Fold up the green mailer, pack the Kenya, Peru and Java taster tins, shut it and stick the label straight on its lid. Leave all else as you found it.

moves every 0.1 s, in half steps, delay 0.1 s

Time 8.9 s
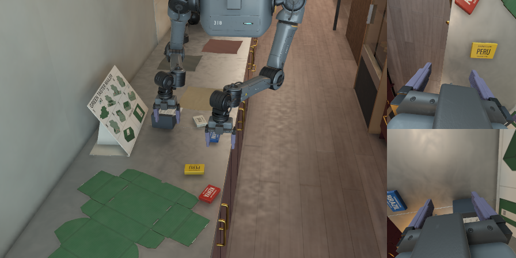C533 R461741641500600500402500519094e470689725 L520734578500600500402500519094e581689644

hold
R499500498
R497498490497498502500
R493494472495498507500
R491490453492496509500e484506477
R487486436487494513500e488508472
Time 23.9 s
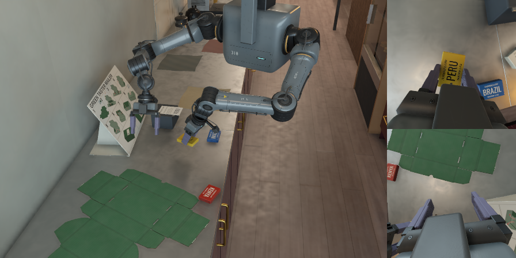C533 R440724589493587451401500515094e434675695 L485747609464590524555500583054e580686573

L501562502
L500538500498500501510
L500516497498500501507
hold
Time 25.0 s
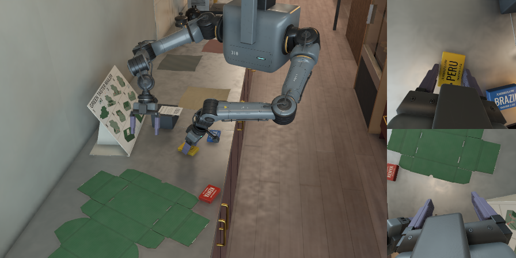C533 R440724589493587451401500515094e434675695 L485759609463590524555500583061e582692576

L502410493500496500500
L509428460500476500500
L519470428500458500515
L525492416502450499500
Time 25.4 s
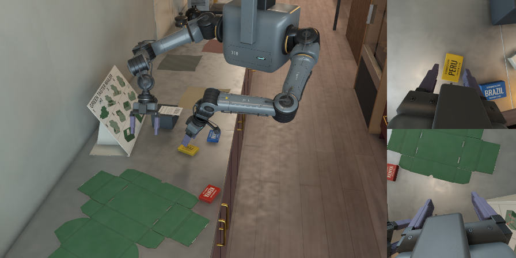C533 R440724589493587451401500515094e434675695 L486745603460590519544501590061e586687571

L524498412500446500500
L523500410500446500500
L524500412500446500500
L525500413500446500500e530494489
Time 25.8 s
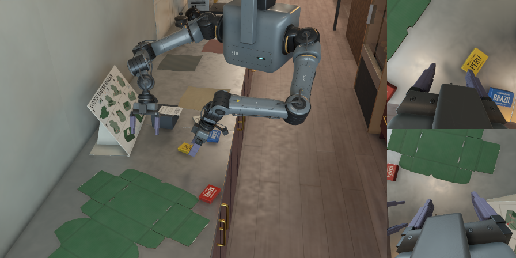C533 R440724589493587451401500515094e434675695 L491745586456590505510500599076e593688569

L525500413500448500500e525492490
L526498410498448501500e519494492
L527498412498446501500
L528500414500446500500
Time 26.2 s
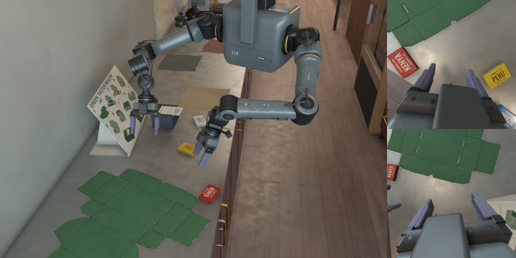C533 R440724589493587451401500515094e434675695 L497745566458590487470500595076e599687567

L528500414499448498500
L528500414499448498500
L528502416500448500500
L527520428500454500500
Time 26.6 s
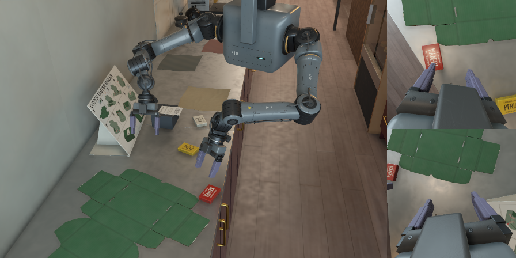C533 R440724589493587451401500515094e434675695 L504745544469590470430500571076e599685566

L521538443499464498500
L511532466497478500500
L506514485498490501500
L503504495
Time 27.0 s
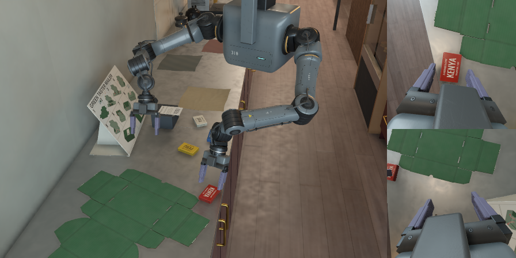C533 R440724590493587451401500515094e434675695 L507751534477590463415500553076e598687567

hold
hold
hold
L498516501
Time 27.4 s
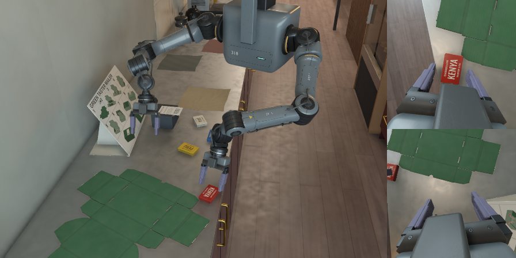C533 R440724589493587451401500515094e434675695 L508751533477590463415500553076e598687567

L497532502
L495536504
L495532504500500500472
L498520501
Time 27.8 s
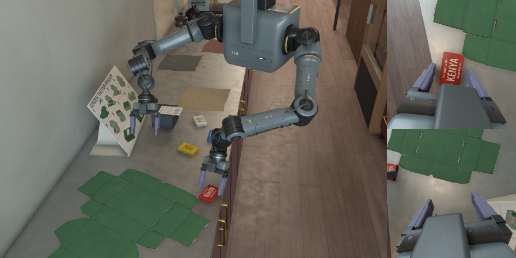C533 R440724589493587451401500515094e434675695 L507758534477590463415500553076e598689568

L498506501
hold
hold
hold
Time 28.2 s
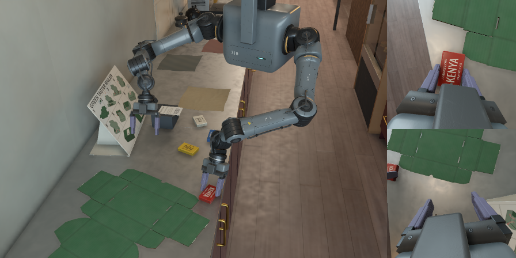C533 R440724589493587451401500515094e434675695 L507759534477590463415500553054e598690569

L500492500
L500452503e500480490
L501416514500504500500e500468484
L507428553500518500490e516482488
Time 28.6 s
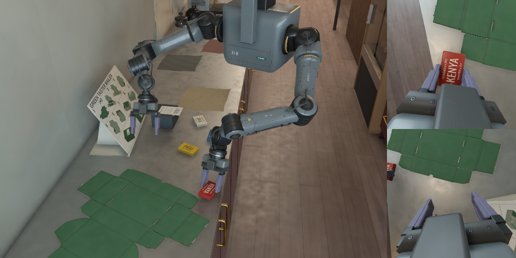C533 R440724589493587451401500515094e434675695 L507749535476590463416500554054e598686567

L515462598500532500500e532484485
L519490626500540500500e535470480
L519500633502542499500e528466480
L520504635502544499500e519468485
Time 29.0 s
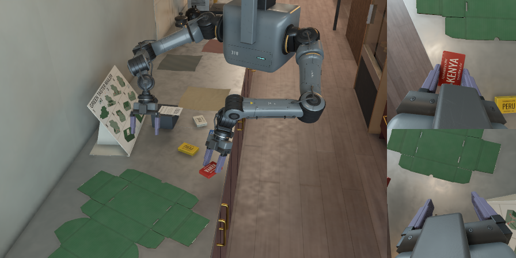C533 R440724589493587451401500515094e434675695 L510744560467589470434500575054e605681563

L520506635502544499500e509482493
L520506637502544499500e501504502
L519506636502544499500e491502502
L520506630502542499500e480492501
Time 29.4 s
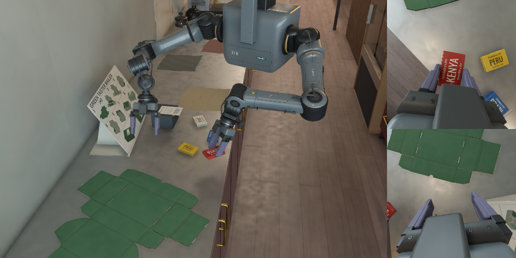C533 R440724590493587451401500515094e434675695 L514746590459590483462500592054e605679562

L517502614500536500500e476496502
L511502575500524500500e484508505
L505502535502512499500e493506503
L502500509
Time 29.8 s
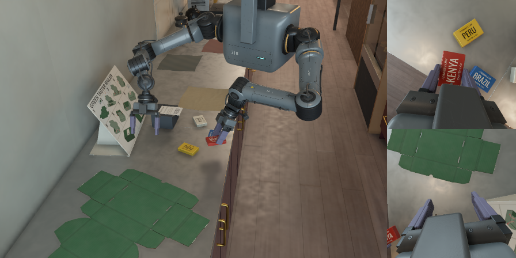C533 R440724590493587451401500515094e434675695 L517746607457590491480500598054e601679563

hold
L500500500
hold
L500506500
L500538500
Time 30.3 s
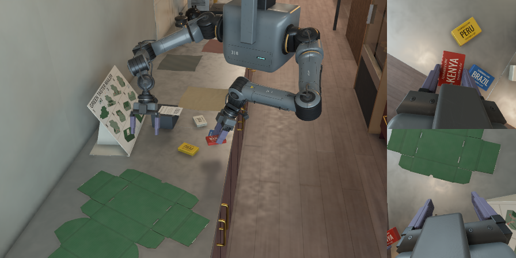C533 R440724589493587451401500515094e434675695 L517746608457590491481500598054e601680563

L500566500
L501560502
L502538499498500501510
L500516497498500501507
